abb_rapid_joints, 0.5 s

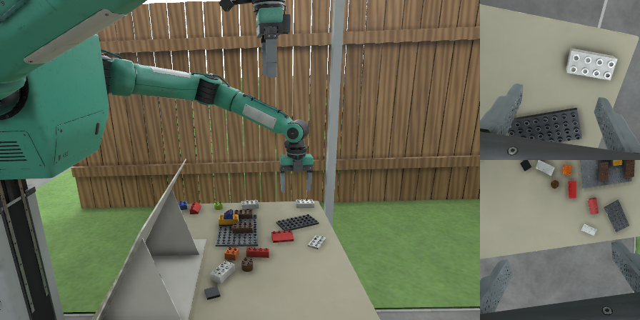R joints 113 15 -91 84 -68 97 -110, 579 7 504, 0 0 -100, 0 100 0, 110. L joints 78 39 -102 66 89 -68 -62, 702 338 86, 0 -1 -100, 100 -2 0, 80. Torso joints 708. Base. Camera 512 -731 521, -1 96 -29, 100 0 -4
T_ROB_R: MoveAbsJ [113.1,14.7,-91.0,83.8,-68.4,97.1,-109.8], vmax, fine, tool0;
T_ROB_R: g_MoveTo 110.0;
T_ROB_L: MoveAbsJ [77.9,38.8,-102.2,66.2,89.2,-67.6,-62.5], vmax, fine, tool0;
T_ROB_L: g_MoveTo 79.7;
Set_torso [708.4];
Set_base [0.0,0.0,0.0];

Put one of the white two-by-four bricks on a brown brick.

T_ROB_R: MoveAbsJ [113.1,14.7,-91.0,83.9,-68.4,97.1,-109.7], vmax, fine, tool0;
T_ROB_L: MoveAbsJ [73.4,32.9,-99.7,49.5,91.2,-66.1,-73.5], vmax, fine, tool0;
Set_base [0.1,0.2,0.0];
